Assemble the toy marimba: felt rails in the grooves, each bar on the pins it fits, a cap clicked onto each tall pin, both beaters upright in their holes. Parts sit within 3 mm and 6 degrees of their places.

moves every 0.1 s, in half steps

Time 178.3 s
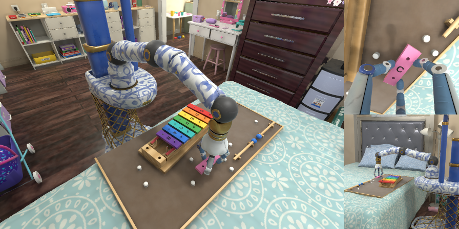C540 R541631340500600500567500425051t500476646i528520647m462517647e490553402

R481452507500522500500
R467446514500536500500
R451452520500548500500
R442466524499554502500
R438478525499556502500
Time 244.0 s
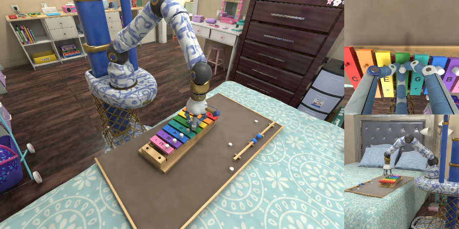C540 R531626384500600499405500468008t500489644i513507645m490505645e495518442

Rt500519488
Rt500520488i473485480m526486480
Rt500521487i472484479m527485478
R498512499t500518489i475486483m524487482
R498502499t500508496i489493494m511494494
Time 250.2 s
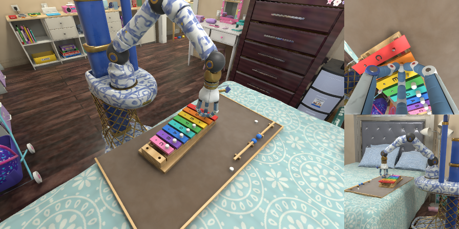C540 R545621398501600500481500402009t500487645i511506644m490506644e493516445

hold
hold
hold
R500502500503500497500
R501502498505500491500
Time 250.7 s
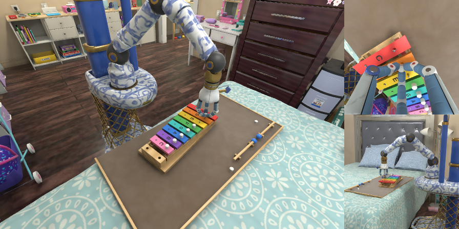C540 R545621398501600501481501402009t500487645i511506644m490506644e493516444

R499504498507500489500
R498506499507502489500
R500508500
R498510499503500497500
R500512500
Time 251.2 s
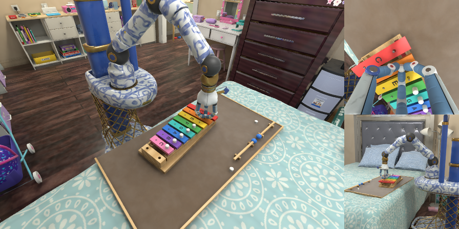C540 R545624398508600506480507402009t500487645i511506644m490506644e491515441

R501512498t500522486i474484480m525484480
R501510498
R500510500
R500514500
R500516500
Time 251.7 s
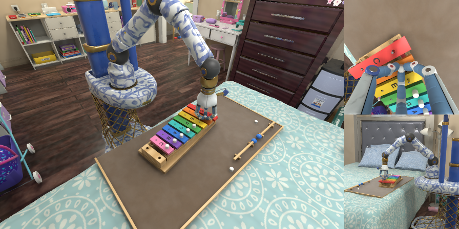C540 R545626398509599506481507402009t500487645i511506644m489505644e492516440

R500514500
hold
hold
hold
R500502500t500512494i486491492m514492492
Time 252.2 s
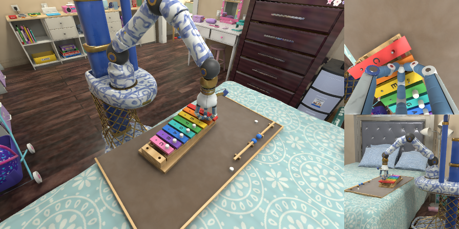C540 R545626398509599506481507402009t500487645i511507644m490505644e492516440

R500492500t500499500i499500500m501500500
Ri501500500m499500500
R500496500t500499499i501500499m499500499
R500492500t500499500i501500500m499500499
R500488500t500498500i502501500m499500499
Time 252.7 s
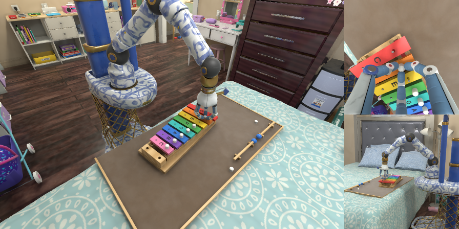C540 R545624398508599506481507402014t500484645i513508644m487507645e492516440

R500482500t500497500i503502500m498501499
R501476498m497501500
R504476486498500499500t500497501i504502501m496503502
R510482470t500497501i504502501m496503502
R518490439495500497500t500497502i504502502m496503502
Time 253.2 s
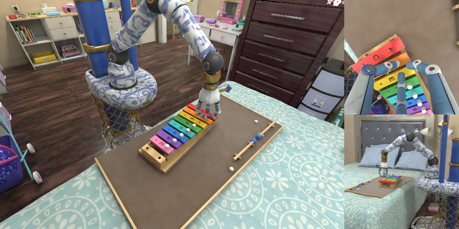C540 R547619393509600505481506402024t500480646i517510645m483509646e491515440

R527496414489500493500t500497501m497502501
R532500397486502490500
R534502387483502487500
R536502381481500487500
R535504383479500486500
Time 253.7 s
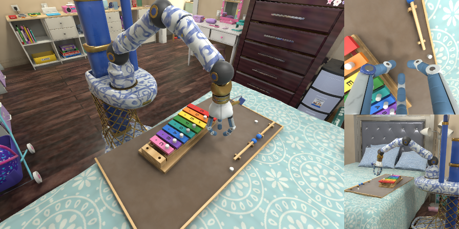C540 R556619365517598491480495402029t500477647i519511646m480511646e495525428

R537514386479502484500
R536526389479502484500m500501500
R530544402483502487500
R524558424484500490500
R514558456488500491500
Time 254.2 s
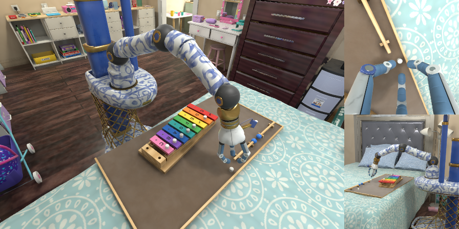C540 R564629340527594477478483404029t500477647i519511647m481512646e498543415

R507548481
R503526497
hold
hold
hold
R500500500
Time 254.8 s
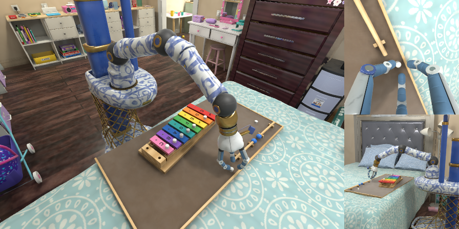C540 R564634339528593476478482404029t500477647i519511646m481512646e498547413

R501504498498500499500
R503506497
R505508497
R503508497
R503508497
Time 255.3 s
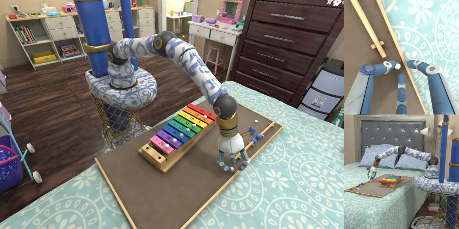C540 R565635338528593475478481404029t500477647i519511647m481512646e499548413

R503508497499500498500
R503510497
R501508498
R500510500
R500508500
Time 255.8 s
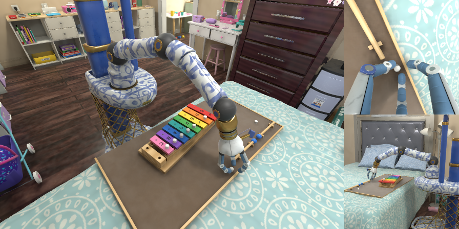C540 R565638338529592475478481404029t500477647i519511646m481512646e499550412

R500508500
R500506500
R500506500
R500504500
R500504500
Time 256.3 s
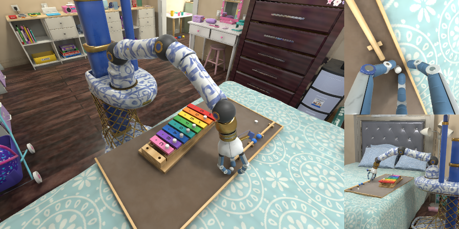C540 R565639338529592475478481404029t500477647i519511647m481512646e499551412

R500506500
R498506499
R500500500
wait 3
Rt500499501
hold
R498500499t500501500m506496500
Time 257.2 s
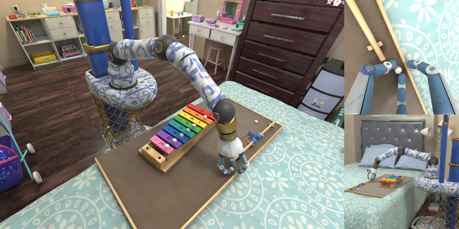C540 R566640338530592475478481404029t500478647i519511647m481512646e499551412

Rt500512500
Rt500510501
hold
Rt500504500m503497500
Rm505495499
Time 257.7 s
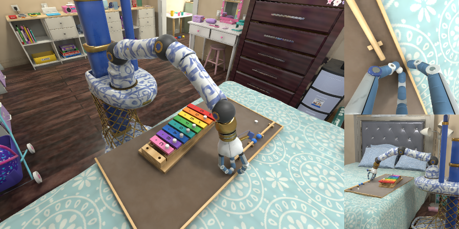C540 R565640338530592475478481404020t500486648i519511647m485510647e499551412

Rm506493498
Rm507491496
Rm508490495
Rm508489494
hold
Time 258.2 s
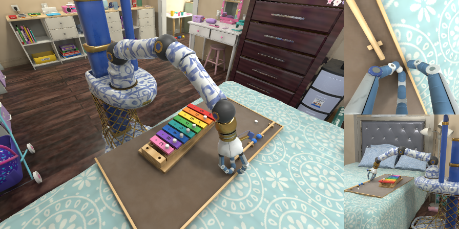C540 R565639338529592475478481404019t500485649i519511647m486509647e499551412

hold
R500486500
R499468502
R495444509
R490426522
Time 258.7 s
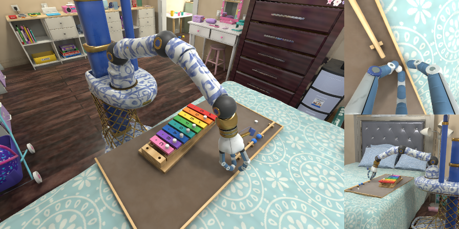C540 R565633338530592474478481404020t500483650i519511646m487507646e498546413

R479422546
R467430570502502501500
R456448588
R450466596
R448484600
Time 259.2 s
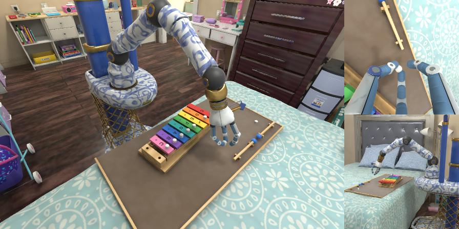C540 R556618356530592474477481405020t500483650i519511646m488507646e491522428

R447494604
R446498602
R447500600503502503500
R451500590
R460502578
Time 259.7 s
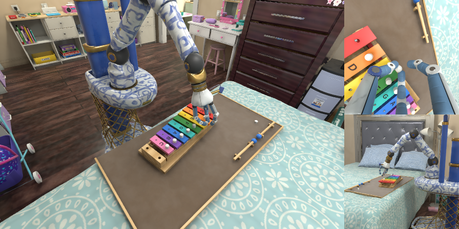C540 R542617382530592475476482405020t500483650i519511647m488507646e481506443

R473508555
R483514533
R492510514
hold
R500500500
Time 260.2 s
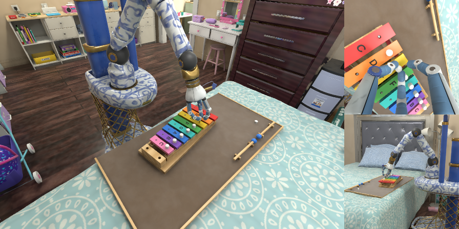C540 R538619390529592475476482405020t500483650i519511647m488507646e479504447

hold
hold
hold
R500500500502500499500
R499502498505500495500
R499504496506500491500
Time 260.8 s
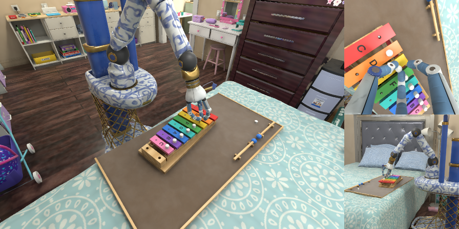C540 R538619390530592477476484404020t500483650i519511646m488507646e478504445

R499504496509500490500
R499504498509500490500
R499504498509500490500
R499504498508500494500
R499508498505500495500
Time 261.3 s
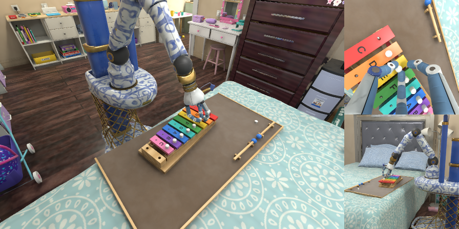C540 R538621389537591483474493404020t500483650i519511647m488507646e473504437

R500510500
R498510499
R500510500
R500510500
hold
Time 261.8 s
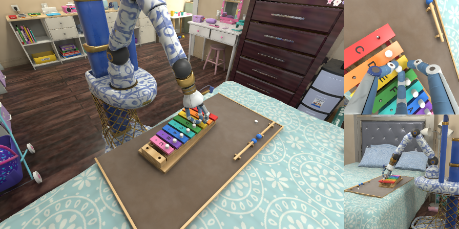C540 R538623389538591484474494404019t500483650i519511647m488507646e473505434

R500502500
hold
hold
R500500500t500503499m499501500
R500498500t500501500m500500501
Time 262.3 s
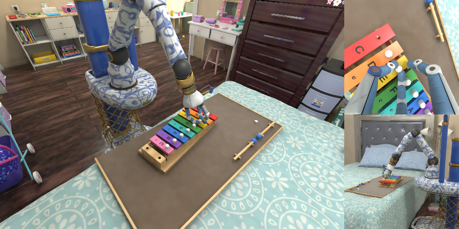C540 R538623389539591484474494404020t500483650i519511646m488507646e473505434

Rt500499500m499500500
Rt500498500i502501500
R500498500t500497500i503502500m498500499
R500496500t500497500i503502500
R500490500t500491498i507504500m492504500
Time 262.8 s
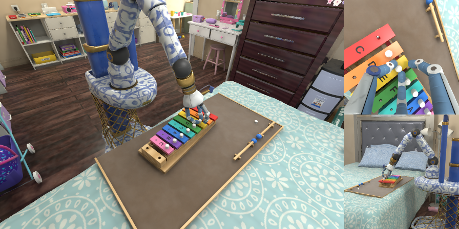C540 R538623389538591484474494404025t500480650i522513647m486508646e473505434

R500486500t500493497i505503500m494504500
R499484502t500497497i503501500m495503500
R501488502i499499500
R501494502i497498500
Rt500501500i496498500
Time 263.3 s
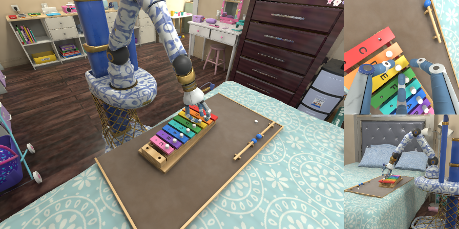C540 R538620390539591484474494404036t500475647i525514647m479512646e472503436

Rt500501500i496498500
hold
Rt500502500i498499500m502499500
Rt500505500i496497500m504498500
hold
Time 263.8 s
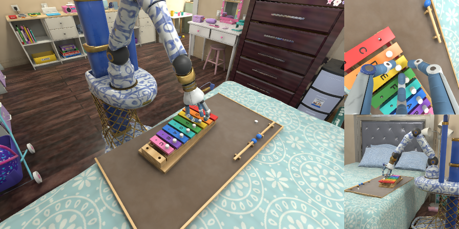C540 R538620390538591484474494404028t500479647i520511647m482511646e472503436

Rt500505500i496497500m504498500
Rt500505500i496498500m504498500
Rt500505500i496498500m504498500
Rt500505500i495498500m504497500
Rt500505500i495498500m504497500
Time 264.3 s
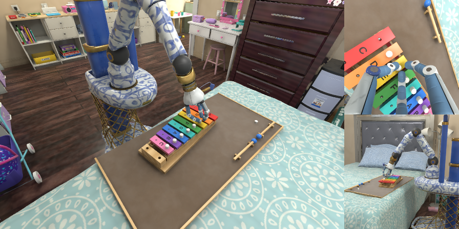C540 R538620390538591484474494404014t500486647i514508647m487508646e472503436

Rt500505500i495497500m504497500
Rt500505500i495497500m504498500
Rt500505500i495497500m504498500
Rt500505500i495497500m504498500
Rt500505500i495497500m504497500
